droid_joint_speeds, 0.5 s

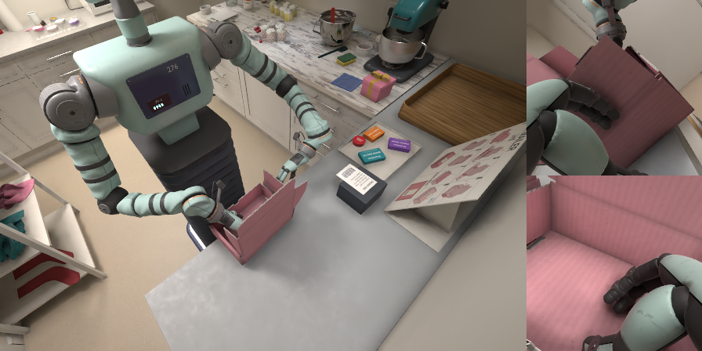R joints 11 17 -37 106 36 -72 73, 385 -16 921, -10 49 -87, 99 5 -9, 34, tips 13 15 104, 18 63 105, 4 62 105. L joints 15 43 -22 98 119 -77 -47, 384 174 974, 4 -36 -93, -10 93 -36, 57, tips 12 -5 104, 18 -74 105, 4 -74 105. Torso joints 401. Base. Camera 748 -173 1676, -50 35 -79, 64 76 -7

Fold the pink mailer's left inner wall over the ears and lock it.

[0.00, 0.00, 0.00, 0.00, 0.00, 0.00, 0.00, 0.57, 0.000, 0.000, 0.000, 0.000, 0.000, 0.000, -0.001, 0.004, 0.001, 0.61, -0.03, -0.56, 0.16, -0.58, -0.17, 0.98, 0.29, 0.000, 0.000, 0.000, 0.000, 0.000, 0.000, -0.002, -0.003, 0.000, 0.000, 0.000, 0.000, 0.000]
